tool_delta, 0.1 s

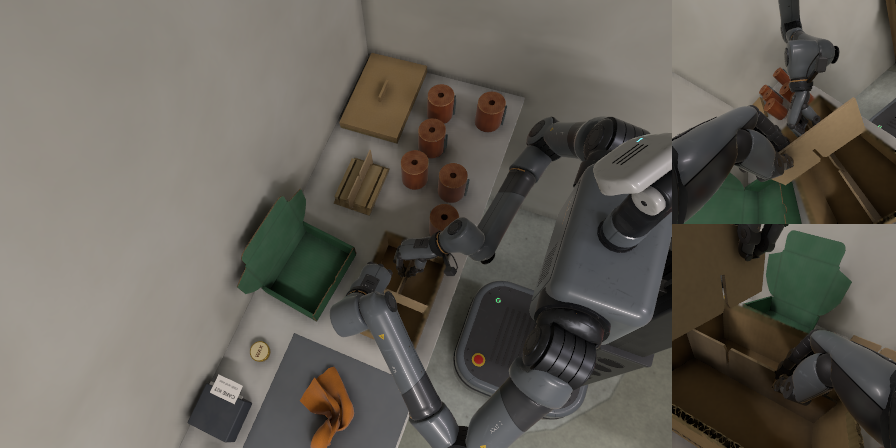R -9 1396 414, -22 92 -32, -93 -10 35, 0, tips 18 39 123, 24 53 125, 6 52 124, -14 43 56. L -77 1249 336, -7 99 12, -44 8 -90, 0, tips 17 -39 123, 24 -53 125, 6 -53 124, -14 -43 56. Base. Camera 1468, -13 92 37, 99 14 0

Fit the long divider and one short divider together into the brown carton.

R499500501500500500500t505531485i498481491m500485491r500500500 L500500506500500500500t505469484i498522489m500512494r500500500 B500500500
